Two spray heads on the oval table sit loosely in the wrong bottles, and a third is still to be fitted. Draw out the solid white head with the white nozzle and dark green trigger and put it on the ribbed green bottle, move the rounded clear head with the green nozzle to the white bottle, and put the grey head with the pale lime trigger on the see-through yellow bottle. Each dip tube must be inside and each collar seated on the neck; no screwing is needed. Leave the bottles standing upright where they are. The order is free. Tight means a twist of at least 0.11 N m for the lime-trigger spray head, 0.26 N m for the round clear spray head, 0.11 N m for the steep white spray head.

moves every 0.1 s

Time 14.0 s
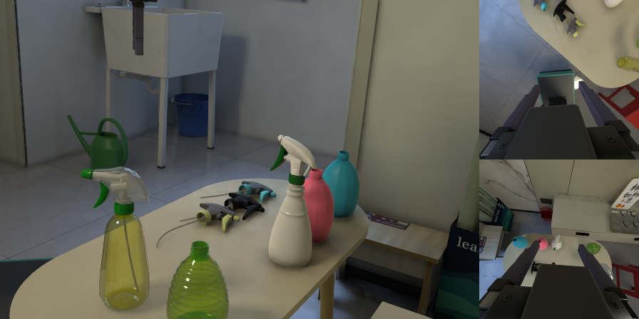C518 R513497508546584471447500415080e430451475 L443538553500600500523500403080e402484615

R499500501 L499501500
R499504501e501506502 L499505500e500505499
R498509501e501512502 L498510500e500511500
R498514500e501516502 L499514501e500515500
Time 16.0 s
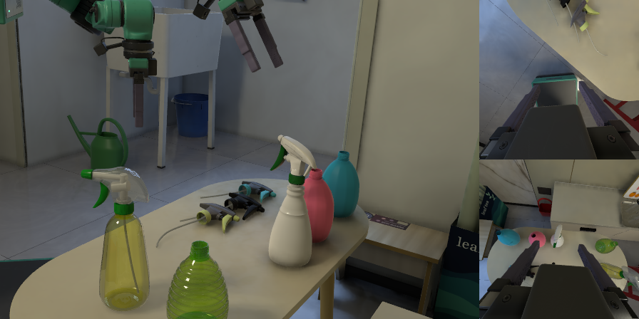C518 R513537508546584471447500415080e430490475 L443579553500600500523500403080e401523615

R499518500e501520501 L499519500e500520500
R499519500e501521502 L499520500e500520500
R499519501e501521502 L499520501e500520500
R499519501e501520502 L499519501e500520500
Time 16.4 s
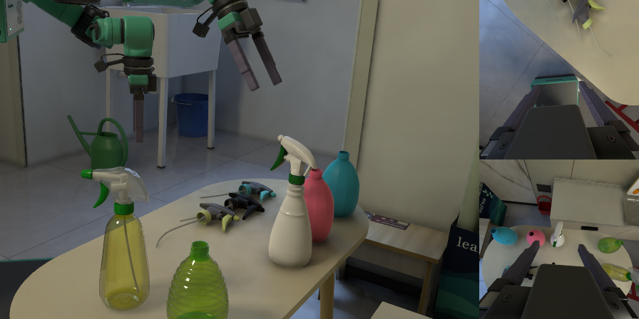C518 R513546508546584471447500415080e430499475 L442588553500600500523500403080e401532615

R499519501e501520502 L499518500e500520500
R499519500e501520501 L499519500e500520499
R498517500e501519501 L499518500e500519500
R498513500e501518501 L499514500e501518500
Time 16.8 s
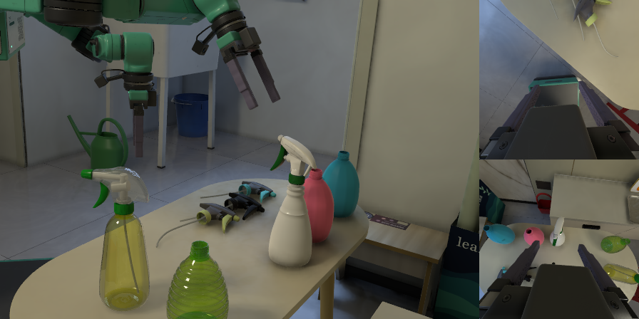C518 R513555508546584471447500415080e430507475 L442596553500600500522500403080e401540615

R499508501e501514502 L499509501e501514500
R499504501 L499504501e501507500
hold
hold
hold
